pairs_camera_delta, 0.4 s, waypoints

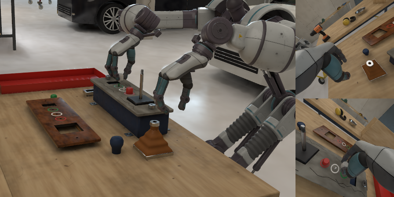R -110 -94 1717, -7 95 31, -88 9 -47, 14, tips 21 40 152, 32 76 155, 5 74 154. L 76 20 1269, -7 95 31, 88 -9 47, 43, tips 22 -27 153, 30 -90 154, 6 -90 155. Base. Camera 606, 6 -95 -31

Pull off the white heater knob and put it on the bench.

R: position x=-76 y=-30 z=+73 rotation rx=-0.1 ry=+0.1 rz=-0.1 grip=-13 thumb thumb_x=+5 thumb_y=+10 thumb_z=-3 index index_x=-3 index_y=-11 index_z=-4 middle middle_x=+1 middle_y=-2 middle_z=-1 | L: position x=+0 y=-1 z=+1 rotation rx=-0.1 ry=+0.0 rz=+0.0 grip=-1 thumb thumb_x=+0 thumb_y=+0 thumb_z=+0 index index_x=+0 index_y=+0 index_z=+0 middle middle_x=+0 middle_y=+0 middle_z=+0 | base forward=+0 left=+0 turn_left=+0.0
